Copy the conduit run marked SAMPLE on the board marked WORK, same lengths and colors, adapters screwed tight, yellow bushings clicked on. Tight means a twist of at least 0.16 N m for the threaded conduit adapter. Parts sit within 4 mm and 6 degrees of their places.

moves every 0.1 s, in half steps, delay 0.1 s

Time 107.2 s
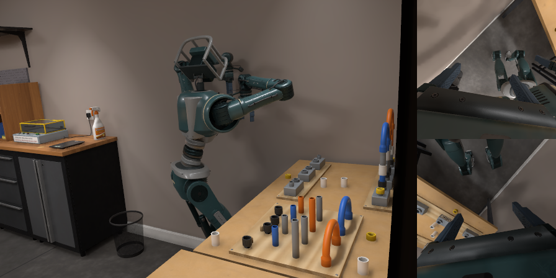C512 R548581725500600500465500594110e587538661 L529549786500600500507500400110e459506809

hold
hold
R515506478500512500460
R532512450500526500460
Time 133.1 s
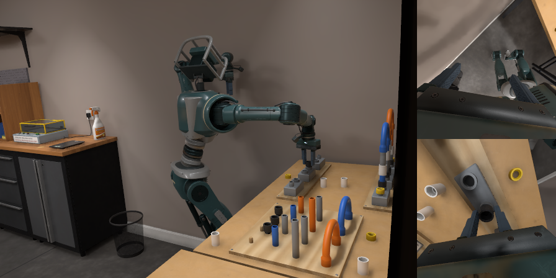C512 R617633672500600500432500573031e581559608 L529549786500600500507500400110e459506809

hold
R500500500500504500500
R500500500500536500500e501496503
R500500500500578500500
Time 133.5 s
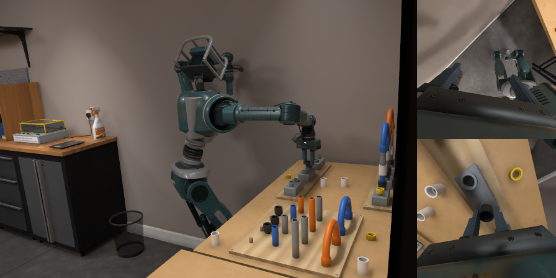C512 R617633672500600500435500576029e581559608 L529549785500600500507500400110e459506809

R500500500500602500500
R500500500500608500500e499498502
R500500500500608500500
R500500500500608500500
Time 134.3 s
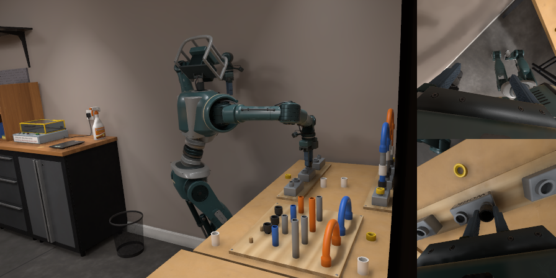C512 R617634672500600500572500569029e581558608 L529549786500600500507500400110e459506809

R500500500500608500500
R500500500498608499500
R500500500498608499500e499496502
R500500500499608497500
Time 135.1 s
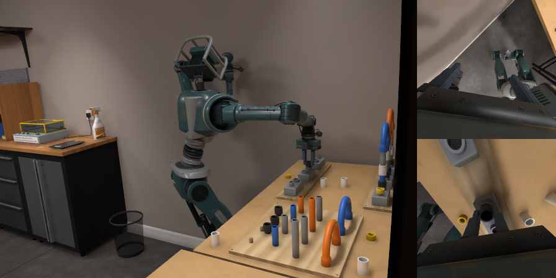C512 R617634672500600501569501428029e581558608 L529549786500600500507500400110e459506809

R500500500500608500500
R500500500498608499500e499498502
R500500500498610499500
R500500500498610499500
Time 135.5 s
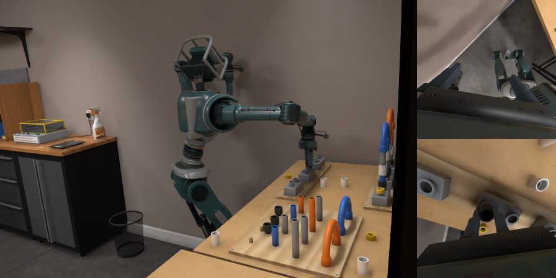C512 R617634672500600500498500400029e581558608 L529549785500600500507500400110e459506809

R500500500498608499500e499498502
R500500500498608499500
R500500500498608499500
R500500500498608499500e501496503 Le500502500
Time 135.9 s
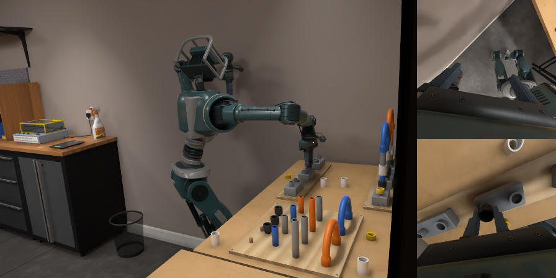C512 R617634672500600501428500431029e581558608 L529549785500600500507500400110e459506809

R500500500498608499500
R500500500498606499500
R500500500498574499500
R500500500500532500500
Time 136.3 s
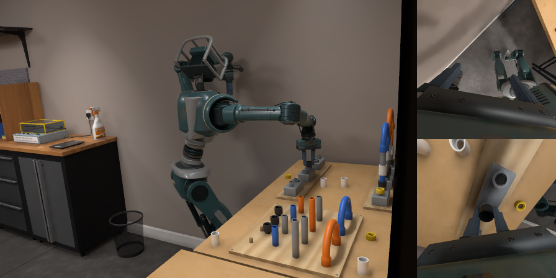C512 R617634672500600501400500499029e581558608 L529549785500600500507500400110e459506809

hold
hold
R500500500498500499510
hold
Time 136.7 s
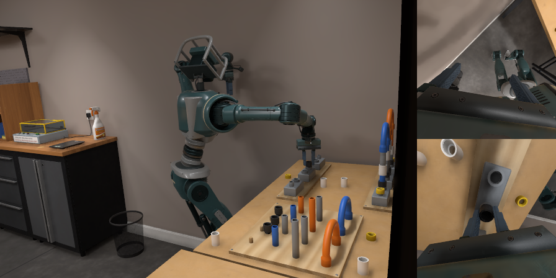C512 R617634672500600501400500506029e581558608 L529549786500600500507500400110e459506809

R500500500500500500500
hold
R500500500500484500500
R500500500500444500500
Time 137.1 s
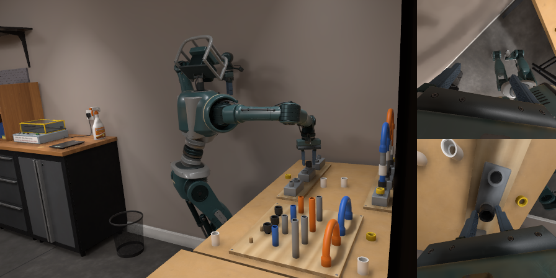C512 R617634672500600500400500505039e581558608 L529549785500600500507500400110e459506809

R500500500500408500500
R500500500500394500500e502494501 Le501500498
R500500500500392500500
R499500502500392500500
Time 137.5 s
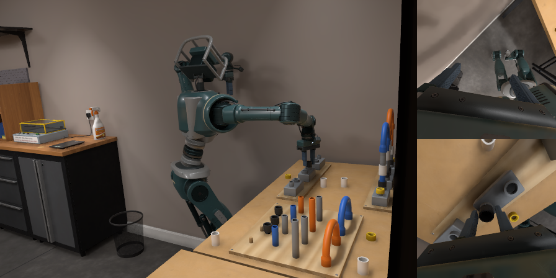C512 R617634672500600500417500444039e581558608 L529549785500600500507500400110e459506809

R500500500499392502500
R500500500499390502500
R500500500500390500500
R500502500500392500500e499496502
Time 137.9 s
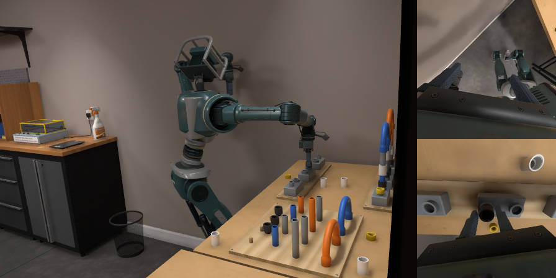C512 R617634672500600500481500402039e581559609 L529549786500600500507500400110e459506809

R500500500500392500500
R500500500500392500500
R500500500500392500500
R500500500500392500500
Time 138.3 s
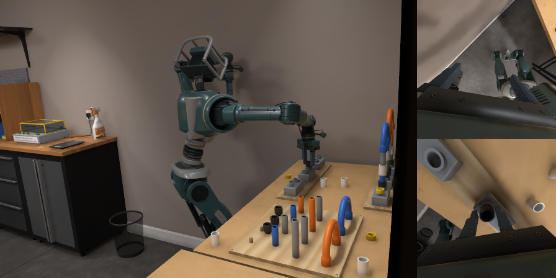C512 R617634672500600500556500417039e581558609 L529549786500600500507500400110e459506809

R500500500500392500500e499496502
R500500500499392502500
R500500500499390502500
R500500500500390500500
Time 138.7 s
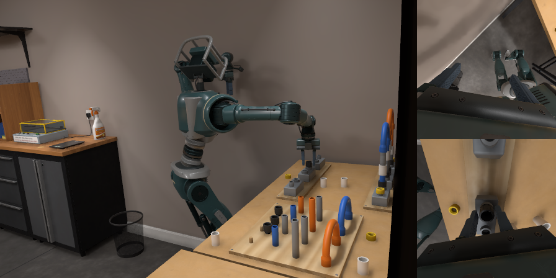C512 R617634672500600500598500481039e581558609 L529549786500600500507500400110e459506809

R501500498500392500500
R500500500500392500500e498496499
R500502500499392502500
R500500500499392502500
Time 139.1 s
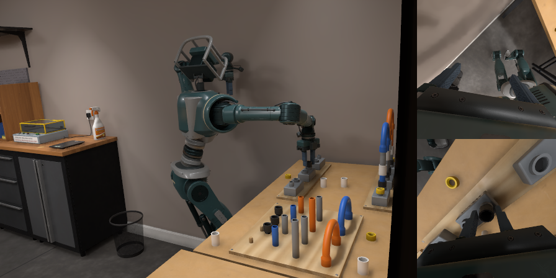C512 R617634672500600500582499557039e581558608 L529549785500600500507500400110e459506809

R500500500499392502500
R500500500500392500500e498494499
R500500500500392500500
R500500500500392500500
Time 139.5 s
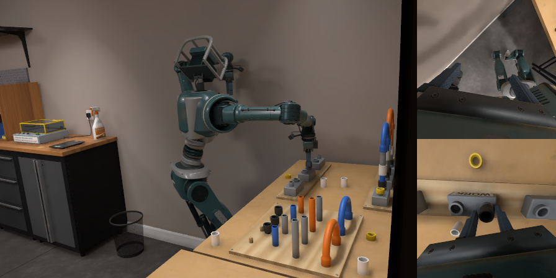C512 R617634672500600500518500598039e581558609 L529549785500600500507500400110e459506809

R500500500499392502500
R500500500499390502500
R500500500500406500500
R500500500500448500500
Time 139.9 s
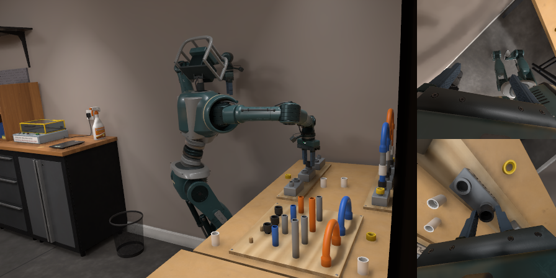C512 R617634672500600500443500582039e581558609 L529549785500600500507500400110e459506809

hold
R500500500
hold
R500500500500500500461
hold
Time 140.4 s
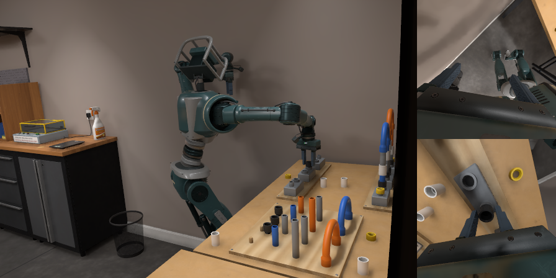C512 R617634672500600500433500574039e581559608 L529549786500600500507500400110e459506809

hold
hold
R500500500500518500500
R500500500500560500500e501496503
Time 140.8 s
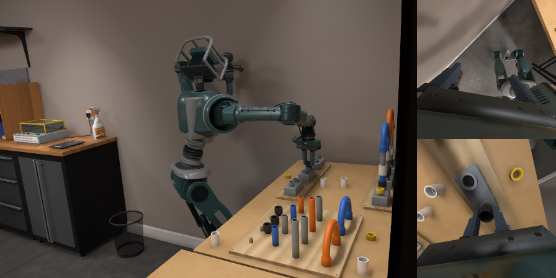C512 R617634672500600500432500574029e581559608 L529549785500600500507500400110e459506809

R500500500500596500500
R500500500501610498500
R500500500501614498500e500500500
R500500500500614500500
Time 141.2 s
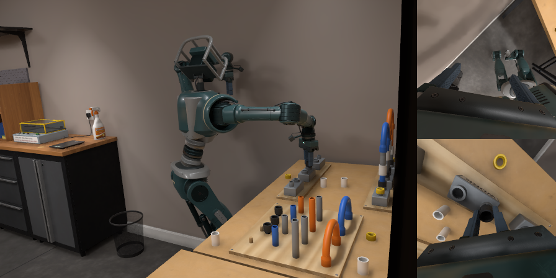C512 R617634672500600500484500599028e581559608 L529549786500600500507500400110e459506809

R500500500501614498500
R500500500501614498500e500496500 Le500502500
R500500500498614499500
R500500500498612499500
